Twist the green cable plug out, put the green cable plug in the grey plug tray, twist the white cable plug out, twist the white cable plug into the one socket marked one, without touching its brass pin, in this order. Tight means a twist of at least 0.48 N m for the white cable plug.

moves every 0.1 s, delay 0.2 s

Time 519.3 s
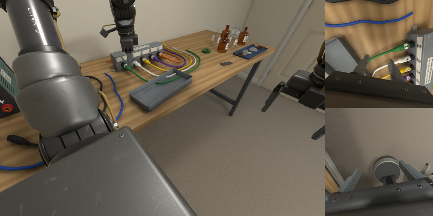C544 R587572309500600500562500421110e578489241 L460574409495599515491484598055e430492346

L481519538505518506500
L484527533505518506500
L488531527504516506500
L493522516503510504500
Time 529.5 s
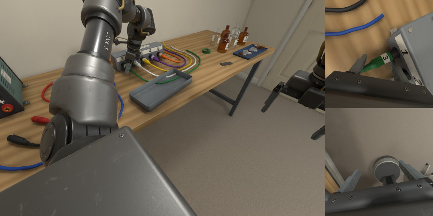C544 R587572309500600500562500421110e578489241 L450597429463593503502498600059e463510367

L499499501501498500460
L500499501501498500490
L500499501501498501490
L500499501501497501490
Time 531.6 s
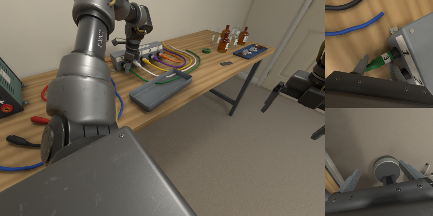C545 R587572309500600500562500421110e578489241 L450597428468594507503494600055e457508365

L498496501509490502500
hold
L497496501508490503500
hold
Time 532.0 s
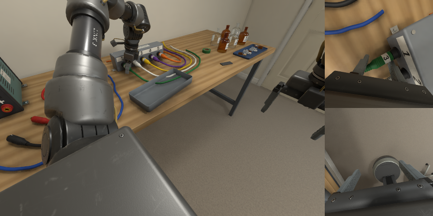C545 R587572309500600500562500421110e578489241 L451597428471595509503492600056e454507365

hold
hold
hold
hold
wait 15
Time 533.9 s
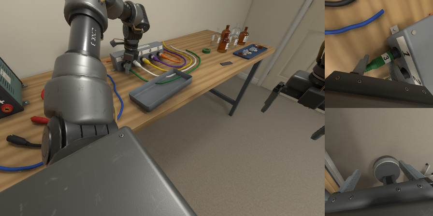C545 R587572309500600500562500421110e578489241 L451597428471595510503491600056e453507365

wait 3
L497496501508489502500
L498496501509489501500
L497496501510489500500
L497496501510489499500
L497496501510489498500
L497496501510489498500
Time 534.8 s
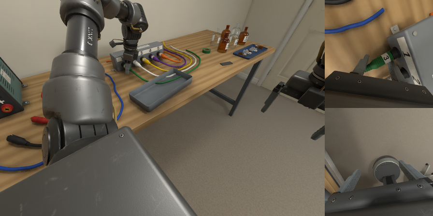C545 R587572309500600500562500421110e578489241 L451597429475596512502488599056e448506363

L497497501510489497500
L497497501510490496500
L498497501510490494500
L498498501510490493500
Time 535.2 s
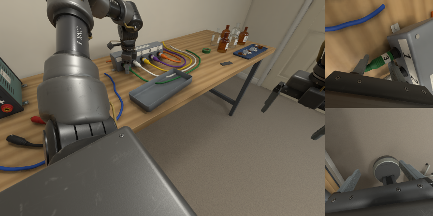C545 R587572309500600500562500421110e578489241 L451597429483597518501481598056e439507361

L498498501509491492500
L498498501509491491500
L498499501508492490500
L498499501507493490511
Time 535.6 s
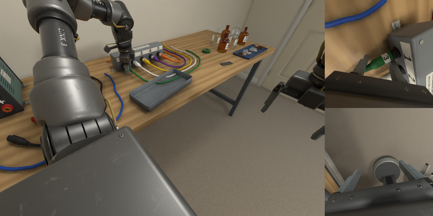C545 R587572309500600500562500421110e578489241 L451596429495596528498472596056e425509357

L498499501504495494500
L498500501501496498500
hold
L501500499499498500508
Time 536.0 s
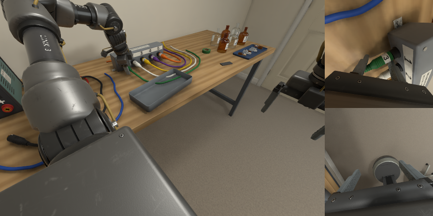C544 R587572309500600500562500421110e579489241 L451596430505593536495464593065e417513354

L500500499497503505500
L499499499495508509492
L499499499494511512500
L500499499494512512488
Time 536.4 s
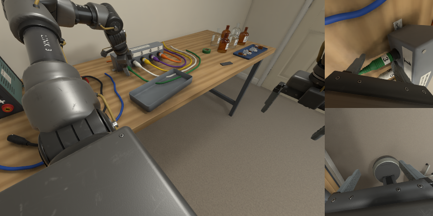C544 R587572309500600500562500421110e579489241 L451596430502594533498467594075e422511356

L499499499493512512500
L499499499493511512495
L499499499494511513500
L499499499494512513495
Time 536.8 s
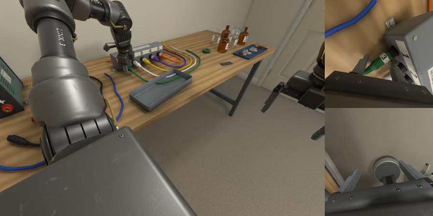C544 R587572309500600500562500421110e579489241 L451596430490596525520478595052e435506360

L499498499494512512500
L499498500494511512497
L499499500493511512500
L500499500493512512496
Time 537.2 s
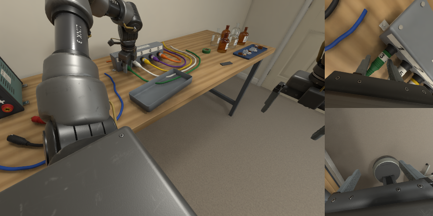C545 R587572309500600500562500421110e578489241 L450596429476595519539491592044e448504362

L500499500494512512500
L499498499494511512497
L498498499494511512500e523505504
L499498500494511512500e520508505
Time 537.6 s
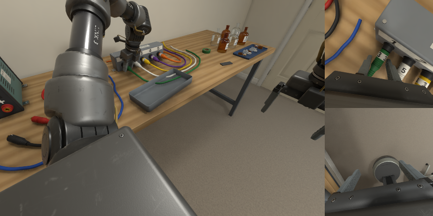C545 R587572309500600500562500421110e578489241 L450596429462591515554509584037e461504364

L499499500494511512500e518509505
L500499501494512512495e518509505
L500499500493512513500e517511505
L500499500493511513500
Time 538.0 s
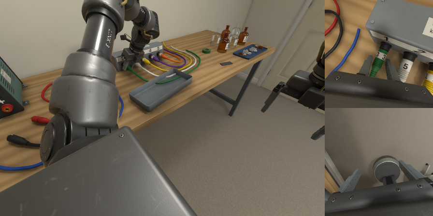C545 R587572309500600500562500421110e578489241 L449595429449584515564527572032e469508366

L500499501494511512500e518508502
L500498500495511511500
L500499499496507507500e507504501
hold
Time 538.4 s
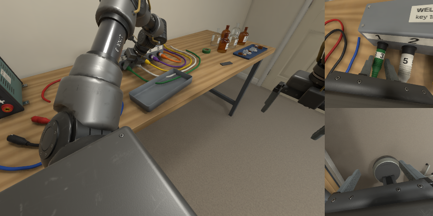C545 R587572309500600500562500421110e578489241 L449595430437576517569545557032e476511367

L499500500
hold
hold
hold
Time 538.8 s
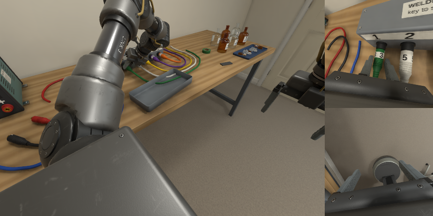C545 R587572309500600500562500421110e579489241 L449595430434573517569549553032e477512367

hold
L500499499
hold
hold
hold
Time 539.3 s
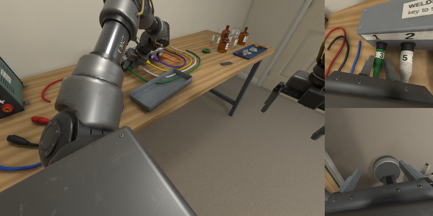C544 R587572309500600500562500421110e578489241 L449594429434573517569549553032e477512367

L500499500500500500468
hold
hold
L500500500
L500500500503500497500
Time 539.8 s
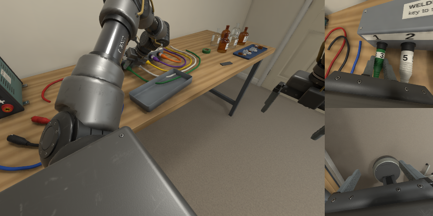C544 R587572309500600500562500421110e578489241 L449594429434573517569549553024e477512367

L500500501508500491500
L500500501511500487500
L500500501512500485500
L499499501512500485500
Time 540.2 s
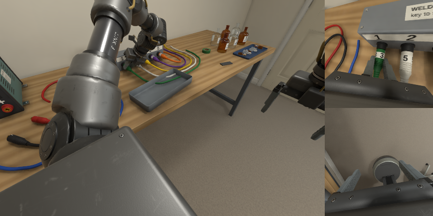C544 R587572309500600500562500421110e578489241 L449594430443578524574536557024e467507366

L500499501512500485500
L500499501512500486500
L500499501511500486500
L500499501511500485500
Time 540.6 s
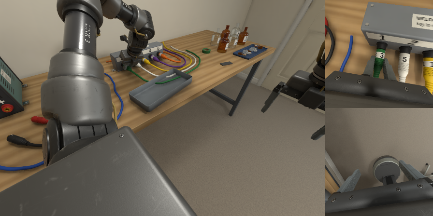C545 R587572309500600500562500421110e578489241 L450594430460583539579509561024e447503362

L500499501512500485500
L500499501512500485500
L500499501512500485500
L500499501511500486500
